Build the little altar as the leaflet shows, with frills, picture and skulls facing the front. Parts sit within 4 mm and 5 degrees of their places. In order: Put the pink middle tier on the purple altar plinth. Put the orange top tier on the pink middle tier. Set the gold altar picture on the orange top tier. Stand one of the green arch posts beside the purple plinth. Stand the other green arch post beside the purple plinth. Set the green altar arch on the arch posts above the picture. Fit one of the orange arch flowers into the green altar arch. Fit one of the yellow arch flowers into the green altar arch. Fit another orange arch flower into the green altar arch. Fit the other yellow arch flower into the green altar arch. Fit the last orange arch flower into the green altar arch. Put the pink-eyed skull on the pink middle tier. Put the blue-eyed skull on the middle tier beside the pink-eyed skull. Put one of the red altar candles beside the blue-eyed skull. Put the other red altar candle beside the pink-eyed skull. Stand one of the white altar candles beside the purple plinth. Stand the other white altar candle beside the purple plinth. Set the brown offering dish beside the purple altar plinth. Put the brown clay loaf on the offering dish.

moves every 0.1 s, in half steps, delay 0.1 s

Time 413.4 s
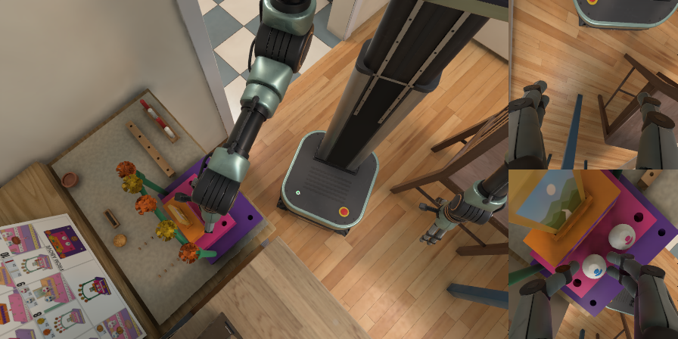C572 R461676274474597502507500600039t500471645i512527647m488527647e508608345 L637742275513599498542496591126t500575645i512426647m488426647e631608299

R509458512500494498500
R513456525502484498500
R517470549502466496500
R518488569502452494500
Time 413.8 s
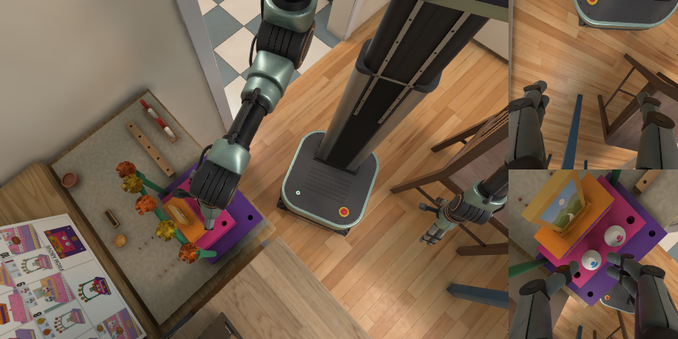C572 R462669276475597501502500600039t500471645i512527647m488527646e510608349 L637742275513599498542496591126t500575645i512426647m488426647e631608299

R516500581502446494500
R512502581502444494500
R502502580504444494500
R490500579506444494500
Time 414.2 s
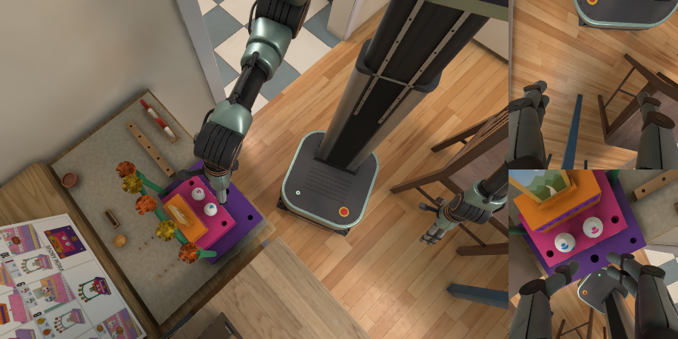C572 R466668291480598494467499594039t500471645i512527647m488527646e508606368 L637742275513599498542496591126t500575645i512426647m488426647e631608299

R472502578506444494500
R454502577506444494500
R432502576508444494500
R420504572508446496500
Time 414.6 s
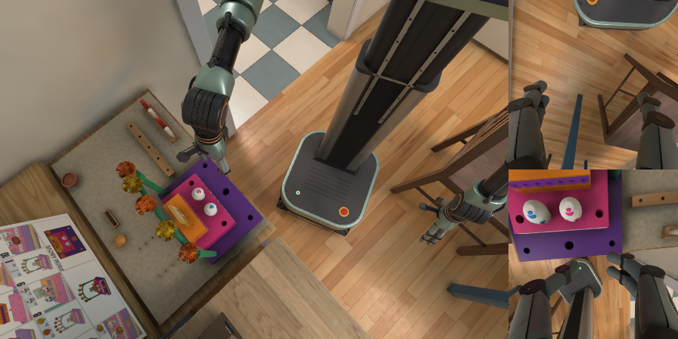C572 R461668307487599491432498573039t500471645i512527647m488527646e492596387 L637742275513599498542496591126t500575645i512426647m488426647e631608299

R414504571508446496500
R416502571508446496500
R415500569508448496500
R414502571508446498500
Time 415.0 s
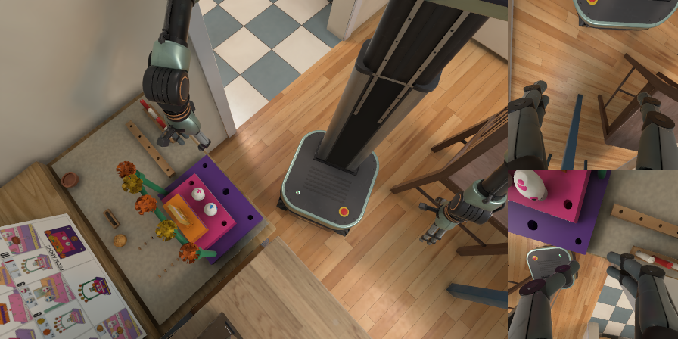C572 R445669322494599492409497542039t500471645i512527647m488527646e468577395 L636742275513599498542496591126t500575645i512426647m488426647e631608299

R417502568508446498500
R419502566508448498500
R423502564508452498500
R427504562506454498500
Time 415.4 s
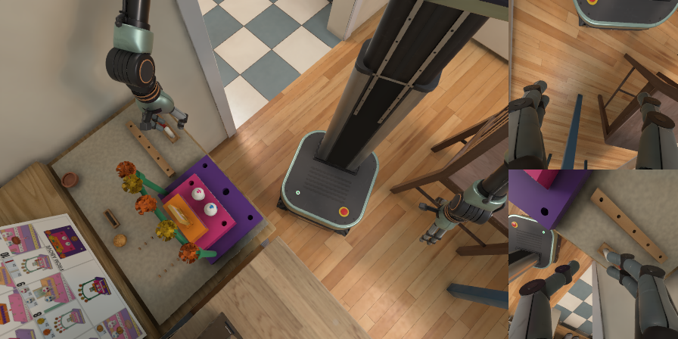C572 R427670336498600496400498506039t500471645i512527647m488527646e457563394 L636742275513599498542496591126t500575645i512426647m488426647e631608299

R444514547506464498500
R464524530504478500500
R485520515502488500500
hold
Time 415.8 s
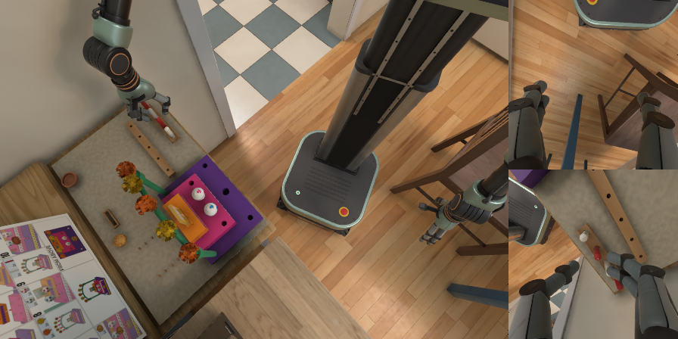C572 R415673346501600500402501481039t500471645i512527647m488527646e456564392 L636742275513599498542496591126t500575645i512426647m488426647e631608299

hold
hold
hold
hold
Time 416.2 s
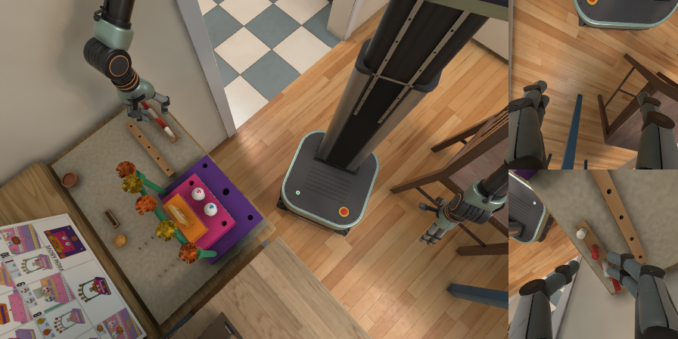C572 R415675347500600500402500479039t500471645i512527647m488527646e457566392 L636742275513599498542496591126t500575645i512426647m488426647e631608299

R504498500
hold
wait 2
R502516500t500504500i500495499m500496500
R500532500
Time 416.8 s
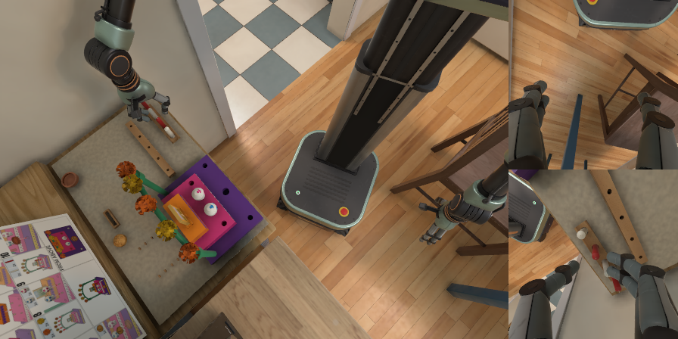C572 R415675347500600500402500479039t500471645i512527647m488527646e457566392 L636742275513599498542496591126t500575645i512426647m488426647e631608299

R500542500t500504500i500495500m500496500
R500540500i500498500m500499500
R502534500t500509498i500493499m500494499
R502522500500500502500t500503500i500498500m500498500
